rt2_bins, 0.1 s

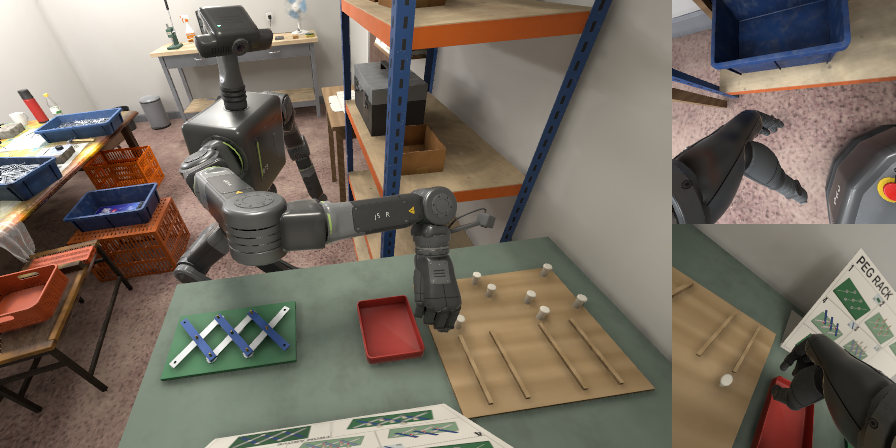R 582 -405 938, 0 0 -100, 24 -97 0, 14, tips 15 26 124, 15 67 125, 6 44 74, -10 40 66, -21 39 60. L 103 400 347, -27 -48 -84, -57 -62 54, 96, tips 15 12 123, 21 -106 124, 4 -106 125, -13 -107 122, -28 -104 102. Base. Camera 490 -767 1472, -20 74 -65, 98 21 -6

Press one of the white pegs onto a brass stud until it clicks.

0 128 128 128 128 128 128 217 128 128 128 128 128 128 128 128 128 128 128 128 128 128 128 128 128 128 128 128 128 0 128 128 128 128 128 128 128 128 128 128 128 128 128 128 128 134 125 132
